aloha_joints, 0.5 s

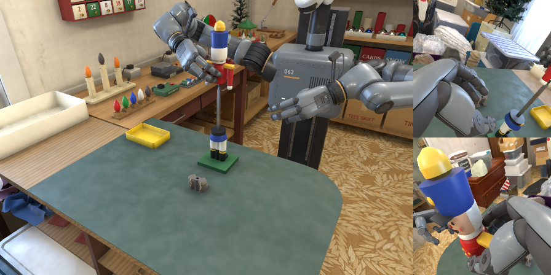R joints 135 109 -110 111 155 -59 23, 485 -215 323, -26 77 -59, 95 31 -2, 42, tips 17 18 123, 26 77 125, 6 76 124, -14 43 56. L joints 79 80 -66 114 -58 28 -133, 493 -21 245, -20 -82 -53, -97 24 -1, 36, tips 17 -20 123, 26 -73 125, 6 -73 124, -13 -41 66. Torso joints 486. Camera 1259 128 604, -77 -38 -51, -43 90 -1
[1.377, 1.399, -1.156, 1.995, -1.012, 0.487, -2.327, 0.38, 0.017, -0.020, 0.123, 0.026, -0.073, 0.125, 0.006, -0.073, 0.124, -0.013, -0.041, 0.066, 2.353, 1.901, -1.920, 1.932, 2.698, -1.023, 0.399, 0.44, 0.017, 0.018, 0.123, 0.026, 0.077, 0.125, 0.006, 0.076, 0.124, -0.014, 0.043, 0.056, 0.486]

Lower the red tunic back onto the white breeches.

[1.377, 1.400, -1.156, 1.996, -1.013, 0.486, -2.326, 0.38, 0.017, -0.020, 0.124, 0.026, -0.073, 0.125, 0.006, -0.073, 0.124, -0.013, -0.041, 0.066, 2.341, 1.930, -1.920, 1.980, 2.657, -0.980, 0.433, 0.29, 0.018, 0.032, 0.121, 0.026, 0.071, 0.124, 0.005, 0.069, 0.123, -0.013, 0.043, 0.056, 0.486]
